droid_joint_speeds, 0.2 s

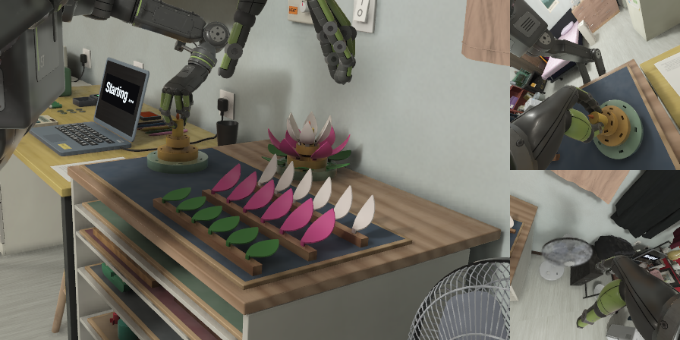R joints 75 79 -39 114 -99 94 -149, 423 -378 386, 0 -1 -100, 100 0 0, 96, tips 15 -12 123, 21 106 124, 4 106 125, -13 107 122, -28 104 102. L joints 74 83 -92 78 115 -102 -143, 286 516 116, 0 -1 -100, 72 70 -1, 17, tips 15 -31 124, 24 -62 124, 6 -65 125, -10 -43 56, -22 -42 51. Torso joints 458. Base. Camera 334 -1086 493, 9 95 -29, 100 -8 4

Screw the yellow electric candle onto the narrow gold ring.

[0.00, -0.01, -0.01, 0.00, 0.00, 0.00, 0.00, 0.00, 0.000, 0.000, 0.000, 0.000, 0.000, 0.000, 0.000, 0.000, 0.000, 0.000, 0.000, 0.000, 0.000, 0.000, 0.000, -0.04, -0.02, -0.01, -0.03, 0.03, 0.06, 0.01, 0.97, -0.013, 0.102, 0.044, 0.006, -0.041, 0.014, 0.003, -0.046, 0.020, 0.000, 0.000, 0.000, 0.000, 0.000, 0.000, 0.001, 0.000, 0.000, 0.00]
